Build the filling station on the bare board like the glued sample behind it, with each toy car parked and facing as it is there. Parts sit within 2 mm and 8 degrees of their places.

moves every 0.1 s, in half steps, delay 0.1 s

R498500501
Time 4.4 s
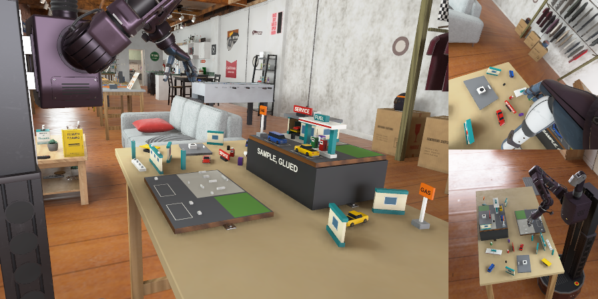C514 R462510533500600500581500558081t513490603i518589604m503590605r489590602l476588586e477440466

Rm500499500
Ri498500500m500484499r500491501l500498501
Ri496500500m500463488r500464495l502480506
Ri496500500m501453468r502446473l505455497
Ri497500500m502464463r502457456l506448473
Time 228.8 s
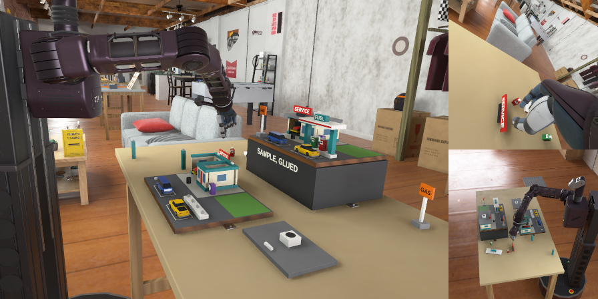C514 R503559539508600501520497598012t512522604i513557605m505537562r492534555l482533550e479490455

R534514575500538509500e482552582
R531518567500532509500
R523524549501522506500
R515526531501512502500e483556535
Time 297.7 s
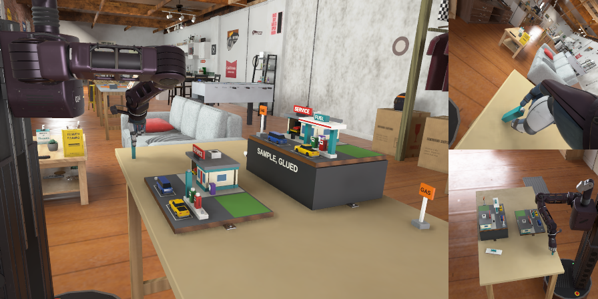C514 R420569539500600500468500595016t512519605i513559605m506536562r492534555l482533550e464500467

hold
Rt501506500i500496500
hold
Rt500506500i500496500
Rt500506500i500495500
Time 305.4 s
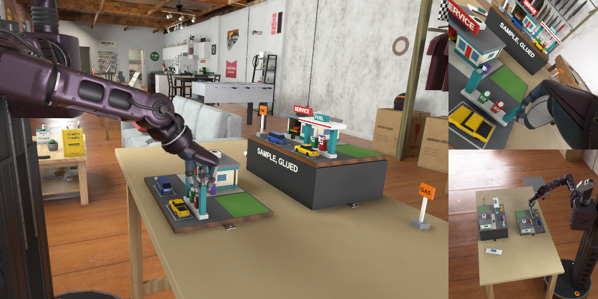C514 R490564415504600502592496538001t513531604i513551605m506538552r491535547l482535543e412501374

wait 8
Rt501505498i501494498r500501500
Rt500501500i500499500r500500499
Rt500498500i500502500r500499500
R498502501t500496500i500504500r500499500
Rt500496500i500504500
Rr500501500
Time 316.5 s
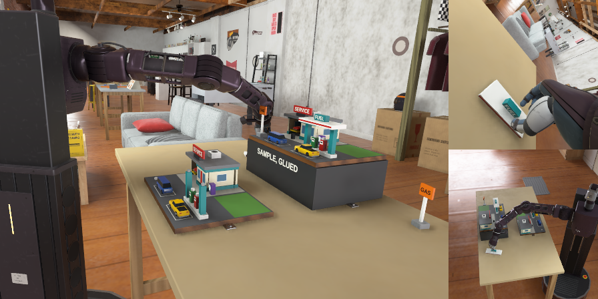C514 R541574560526597502493500600016t513519604i513559605m505536563r492534555l482532550e487504496

R496522500
R496512498
R496504500
hold
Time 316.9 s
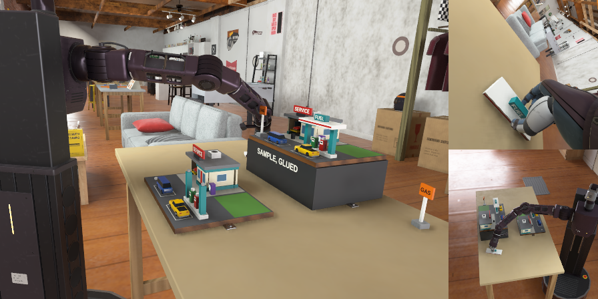C514 R541578560526597502493500600016t513519604i513559605m505536563r492534555l482532550e487504500

R496498500
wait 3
Rt500505500i500496500
hold
Ri500496500
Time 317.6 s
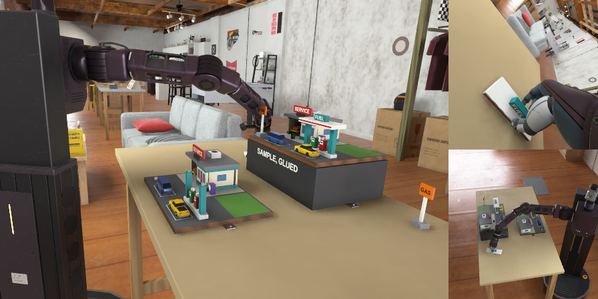C514 R541578560526597502493500600013t513521604i513558605m505536563r492534555l482532550e487504500

Rt500504500i500496500
Rt500503500i500496500
Rt500503500i500495500
Rt500503500i500495500
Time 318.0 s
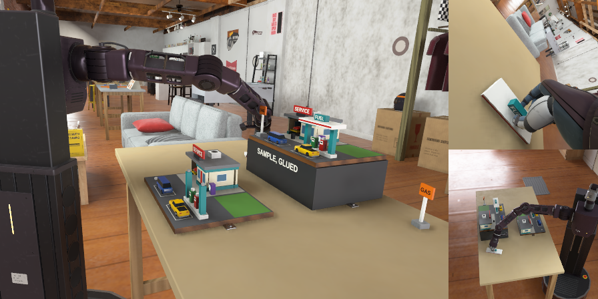C514 R541578560526597502493500600006t513526604i513554605m505536563r492534555l482532550e487504500

Rt499504500i500495500
Rt499500500i500499500
Rt500504499i501495498m500500499
Rt501508497i501491496m500500498r500500498l500501498
Rt502512496i502488496m500500497l501500498
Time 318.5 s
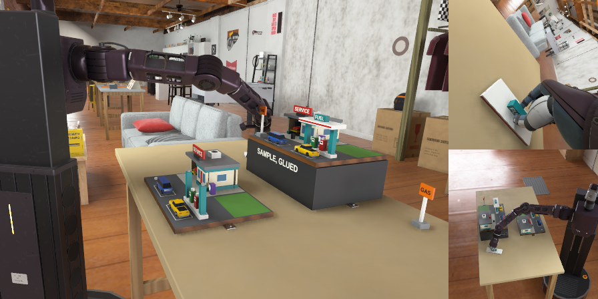C514 R541578560526597502493500600004t512527605i513551606m505536562r492534555l482532550e487504500

R496486500r500500497l501500498
R496470500500498500500m500500497l501500498
R493448499500496500500r500500498l500500498
R487428498500494500500m500500497r500500498l500500498
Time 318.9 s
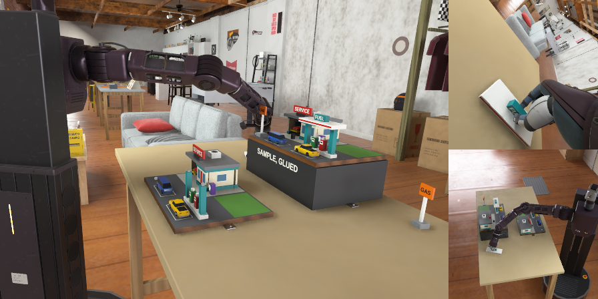C514 R541576560526597502493500600003t513528604i513550605m505537559r492534552l483533547e487504499

R476410498500488500500
R459400496500478500500m500500497r500500498l500500498e496498445
R441404494500468500500e495496450
R423418493500458500500
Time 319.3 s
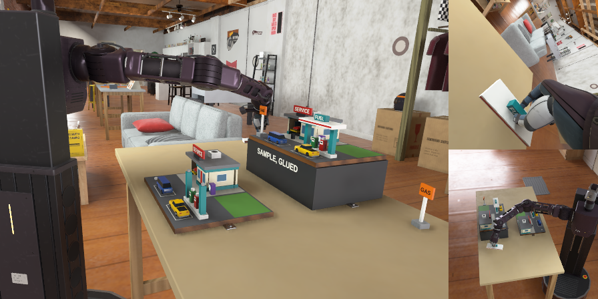C514 R537561560525597504485500599003t513528604i513550605m505537556r492533550l482533545e486504489

R409438494500450500500m500500498r500501498l500501499
R400458495500448500500
R394476496500446500500
R391488498500446500500m500501499r500501499l500501499
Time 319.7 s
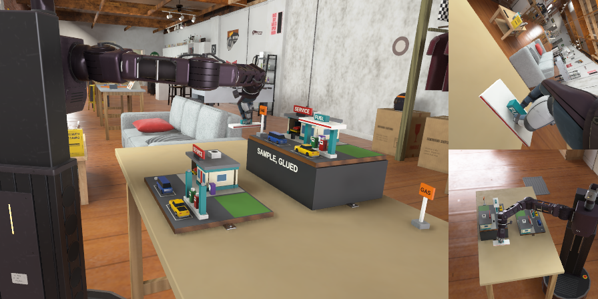C514 R522548559524596512457500590003t513528604i513550605m505537554r492534548l482534544e485504481

R391496498498444501500
R390500496498444501500
R390502496499444503500
R390502496499446503500r499501499e499508498
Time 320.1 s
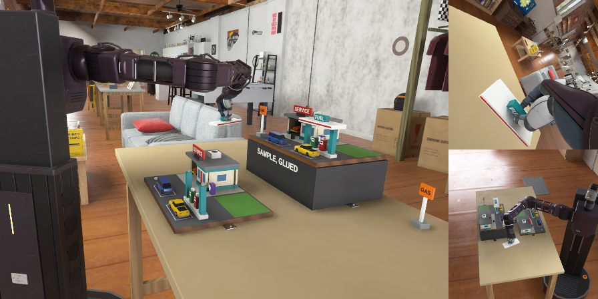C514 R501546558519596519428501570003t513528604i513550605m506538553r492535547l482535543e484505477

R390502496499446503500
R390502496501446502500
R391500498501446502500
R391500498499446503500
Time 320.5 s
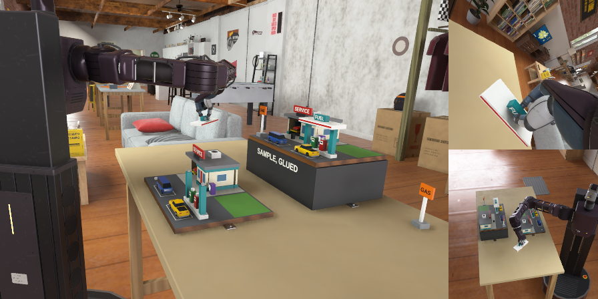C514 R481546558512596524409501541003t513528604i513550605m506538553r491536547l482535543e484506476

R391500498498446501500
R392502497498446501500
R392500497498446501500
R392500497499446503500
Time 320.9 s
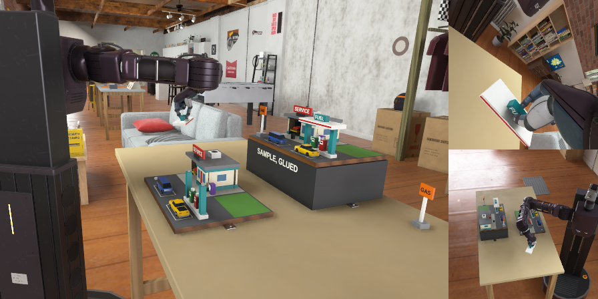C514 R460546557503596526400501506003t513528604i513550605m506538553r491536547l482535543e485504482

R392500497501446502500
R393500499500448500500
R395500498500448500500
R395500498498448501500e496480594
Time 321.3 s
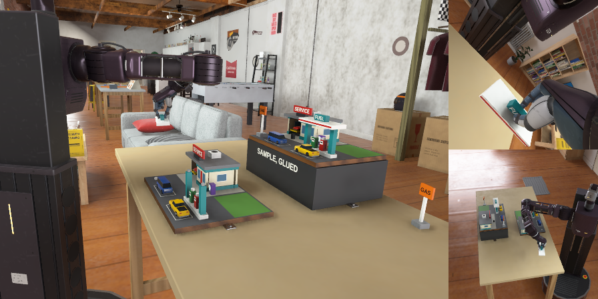C514 R440546557493596525404501471003t513528604i513550605m506538553r491536547l482535543e487501494

R397502497499452503500e491476597
R400504497500462500500e487476595
R413506497500474500500e481482584
R432508497500486500500
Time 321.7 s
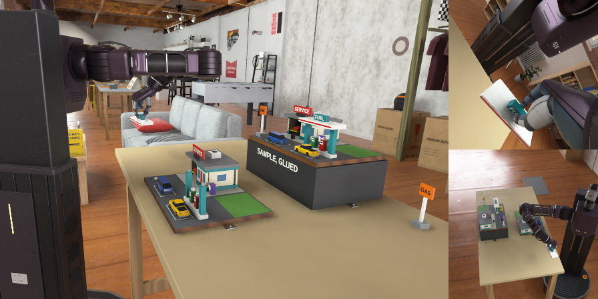C514 R420547556485597521418500443003t513528604i513550605m506538553r491536547l482535543e486497513

R455506498
R478504498
hold
hold
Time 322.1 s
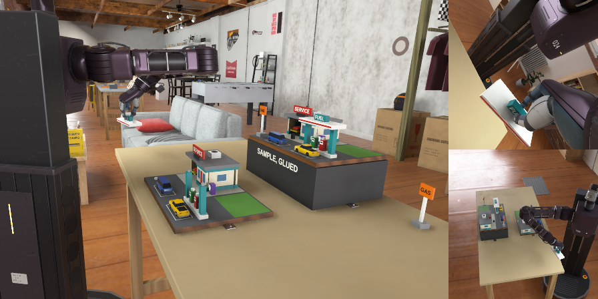C514 R410548556484597520422500438003t513528604i513550605m506538553r491536547l482535543e483496523

hold
hold
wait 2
R500502500
hold
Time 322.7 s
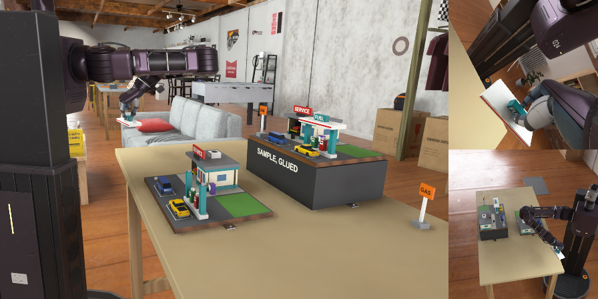C514 R410548556484597520422500438003t513528604i513550605m506538553r491536547l482535543e483496523

hold
R497498499
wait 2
B497497499
B491492496
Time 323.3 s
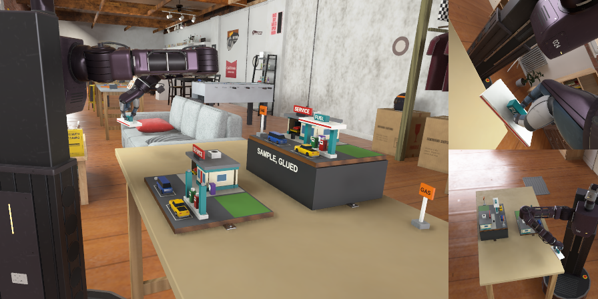C514 R411549556484597520422500438003t513528604i513550605m506538553r491536547l482535543e483496523

B484487493
B477481491
B471476488
B466471486
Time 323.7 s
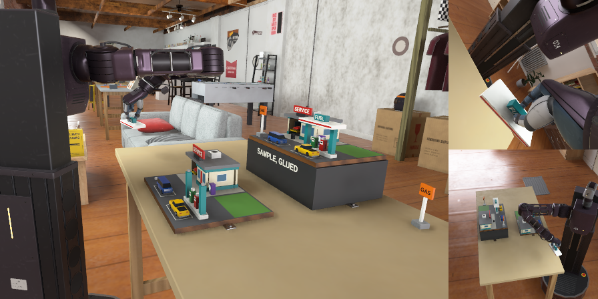C514 R417549547485597521420500439003t513528604i513550605m506538553r491536547l482535543e488496514

B461467484
B456463482
B452460480
B449458478
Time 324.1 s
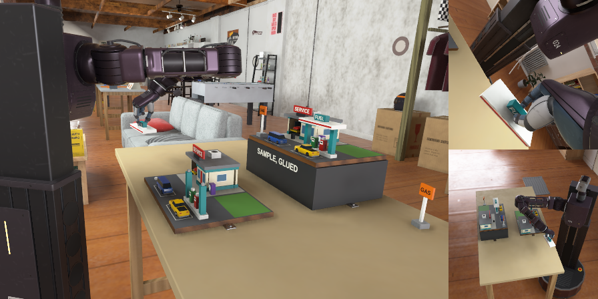C514 R432549527486597521418500443003t513528604i513550605m506538553r491536547l482535543e501496491

B445455477
B443454477
B443453477
B443453476
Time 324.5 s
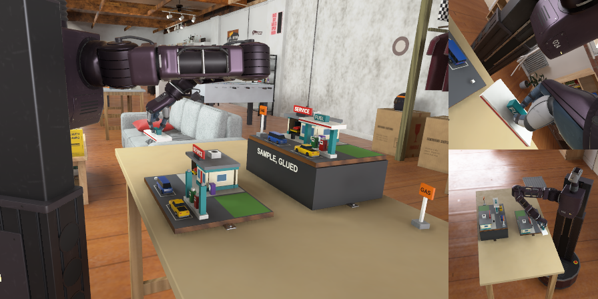C514 R451549497487597522414500449003t513528604i513550605m506538553r491536547l482535543e516496458

B444454477
B446455478
B448457478
B452460479
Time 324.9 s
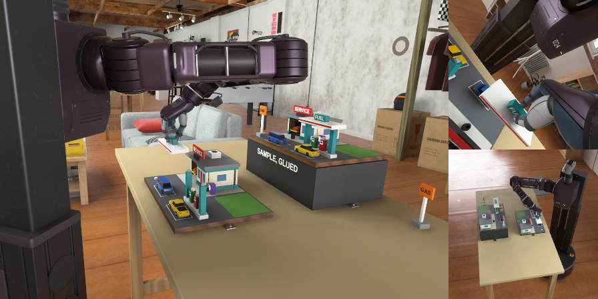C514 R467549466488597523411500455003t513528604i513550605m506538553r491536547l482535543e531496422

B455463481
B459466484
B464470486
B471475488
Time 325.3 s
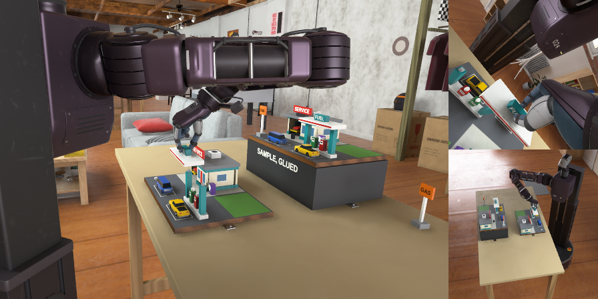C514 R479549440490597524408500460003t513528604i513550605m506538553r491536547l482535543e540496393

B477481490
B483486492
B489491495
hold
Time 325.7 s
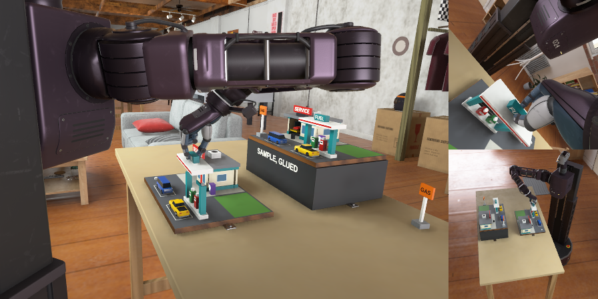C514 R484548427490597524407500462003t513528604i513550605m506538553r491536547l482535543e545496376

hold
hold
hold
hold
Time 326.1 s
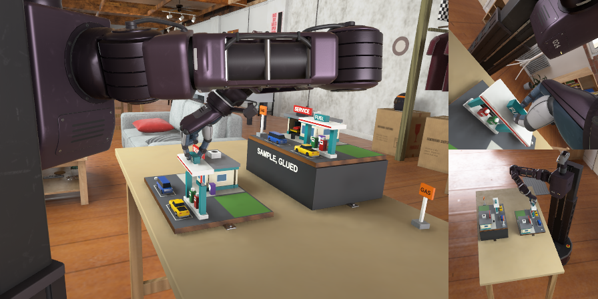C514 R484549427491597524407500462003t513528604i513550605m506538553r491536547l482535543e545496375

R499500498
R506502506500498500500
R511508512500496500500
R510512510
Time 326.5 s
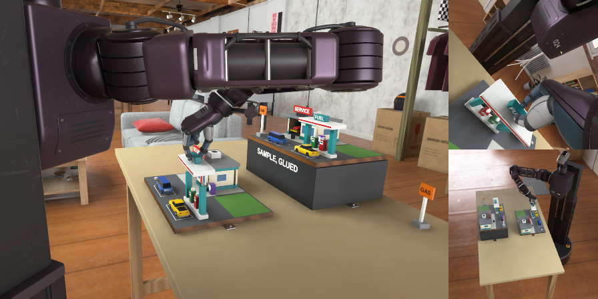C514 R485549428490597524408500462003t513528604i513550605m506538553r491536547l482535543e545496375

R505514504
R500512500
R498508501
hold
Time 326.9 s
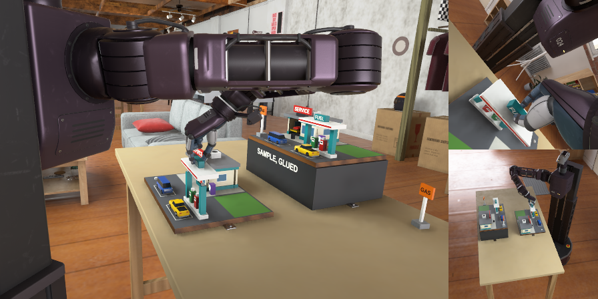C514 R487552428490597524408500461003t513528604i513550605m506538553r491536547l482535543e545497375

R498502501
hold
hold
R497500499
hold
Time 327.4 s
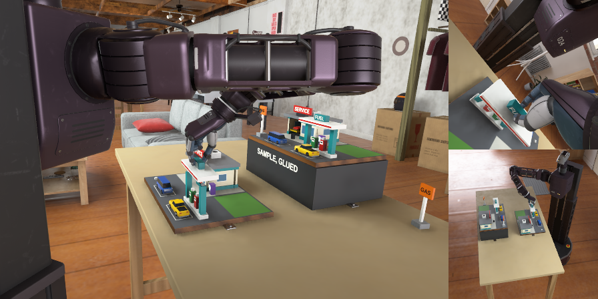C514 R487552429490597524408500461003t513528604i513550605m506538553r491536547l482535543e545497375

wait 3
R496500500498498501500
R492504498497496502500
R489506497496496500500
R490506494496496500500
R491506496
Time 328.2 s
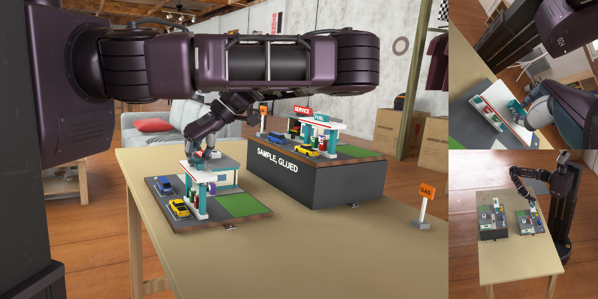C514 R486553428489597522409499459003t513528604i513550605m506538553r491536547l482535543e545497377

R495508499498498501500
R497506499
R498504501
R497504499
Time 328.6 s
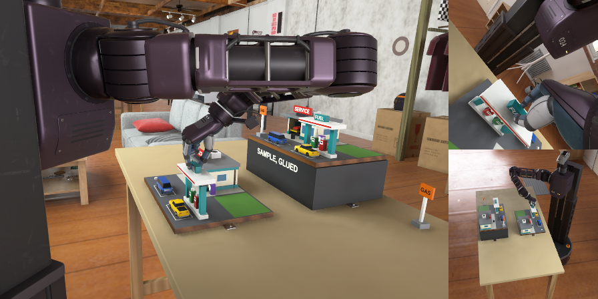C514 R485554428488597521409498458003t513528604i513550605m506538553r491536547l482535543e545498378

R497504499
R497504499
R498504501
R498504501
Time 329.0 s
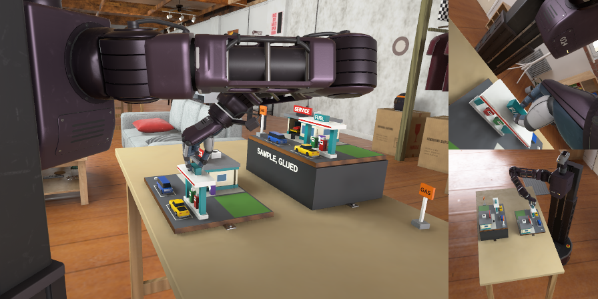C514 R485555428488597521409498458003t513528604i513550605m506538553r491536547l482535543e545498378

R497506499
R497506499
hold
R498498501
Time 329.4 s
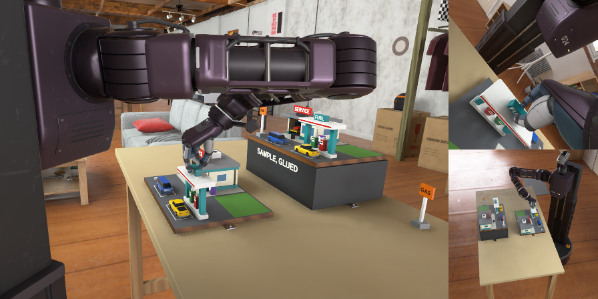C514 R485556428488597521409498458003t513528604i513550605m506538553r491536547l482535543e545499378

hold
hold
R497500499
hold
hold
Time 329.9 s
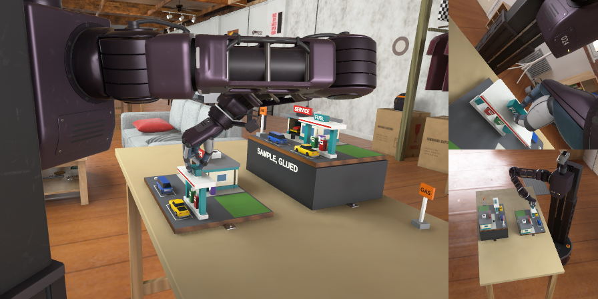C514 R485556428488597521409498458003t513528604i513550605m506538553r491536547l482535543e545499378

Rt501508497i501492497
Rt500503499i500497499
Rt500499500i500501500
Rt500497500i500503500
Rt500495500i500505500
Rt500494500i500506500m500498503r500500503l500500502
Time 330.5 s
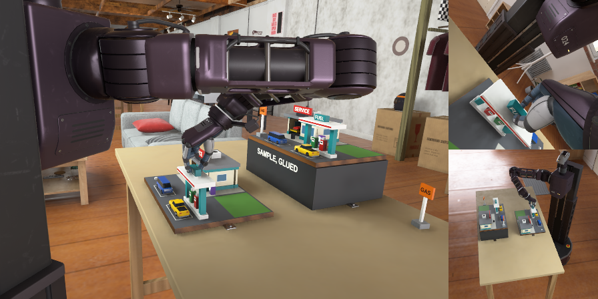C514 R485556428488597521409498458007t513526604i513552605m506538553r491536547l482535543e545499378

Rt500497500m500498504r500499503l500499503
Rm500499507r500498506l501498505
R498498501r500500504l500499503
R498482501m500501505r500500503
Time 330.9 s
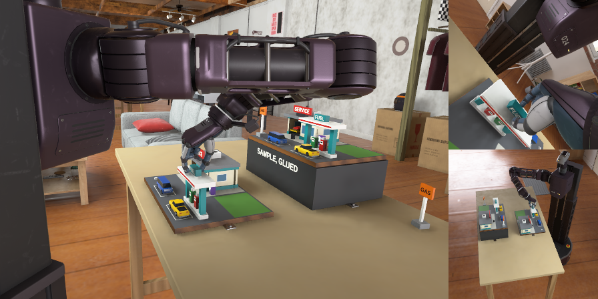C514 R485556428488597521409498458012t513522604i513557605m506536558r491534551l482533547e545499378

R500466500m500500502r500500502l500500501
R504458500m500500502r500500502l501500501
R515462498500502500500l501500501
R540474498500508500500r500500501l501500501
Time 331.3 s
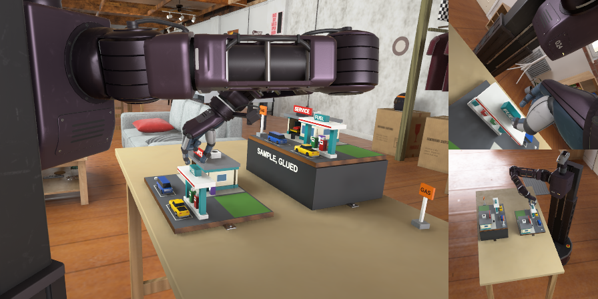C514 R486550428488597521409498458013t513522604i513558605m506536562r491534554l482533548e545497377

R567486496499518498500l500500501
R584494494497530499500l500500501
R588496493497542499500r500499501l500500501
R582498495496552498500
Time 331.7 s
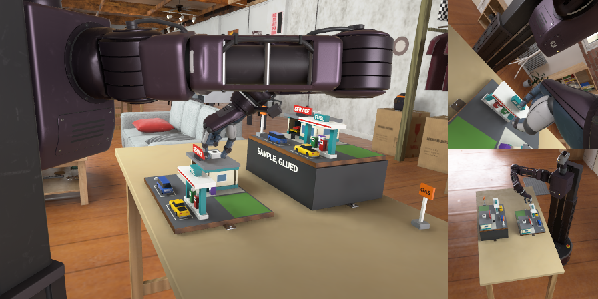C514 R499548427491597521404497471013t513522604i513558605m506536562r491534555l482533549e545498367

R576500496496556498500
R567500496495558499500
R565500497496558500500
R563498497496560500500
